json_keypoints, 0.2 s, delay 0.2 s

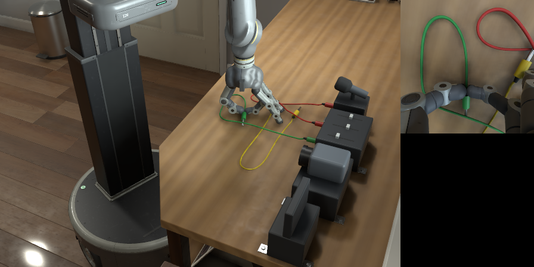R 427 193 7, 3 2 -100, 76 65 4, 0, tips 0 -14 157, 30 109 170, 0 9 159, -30 108 169. Base. Camera 1282 -641 856, -63 48 -61, 63 77 -4
{"arm": {"points": [424.4, 190.5, 126.9, 419.9, 186.9, 6.6, 435.1, 199.9, 7.4], "thumb": [0.0, -13.9, 156.9], "index": [30.3, 108.8, 169.5], "middle": [0.0, 9.1, 158.9], "ring": [-30.3, 108.0, 168.9]}, "base": [0.0, 0.0, 0.000]}

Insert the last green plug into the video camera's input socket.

{"arm": {"points": [394.8, 226.5, 166.7, 388.3, 220.2, 46.7, 403.1, 233.8, 46.8], "thumb": [0.0, -8.4, 154.2], "index": [30.3, 108.5, 169.8], "middle": [0.0, -0.2, 153.5], "ring": [-30.3, 95.9, 175.5]}, "base": [-0.1, 0.0, 0.000]}
